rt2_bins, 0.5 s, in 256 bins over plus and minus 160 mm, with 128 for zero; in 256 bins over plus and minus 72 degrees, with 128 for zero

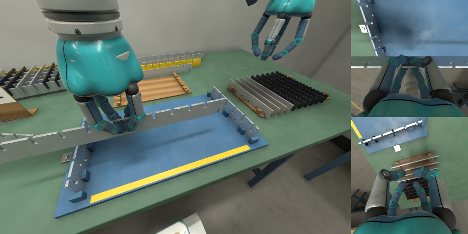R 378 -377 164, 0 -1 -100, 43 -90 1, 26, tips 0 -20 123, 20 0 123, 0 20 123, -20 0 123. L 317 -6 116, 0 4 -100, 66 -75 -3, 3, tips 0 8 122, 8 0 123, 0 -8 123, -8 0 122. Base. Head -22 44. Camera 152 -31 268, 66 -27 -69, -38 -92 0

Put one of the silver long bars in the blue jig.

0 128 128 128 128 128 128 202 128 128 128 128 128 128 128 128 128 128 128 128 123 71 120 128 128 128 255 128 128 128 128 128 128 128 128 128 128 128 128 128 128 128 128 128
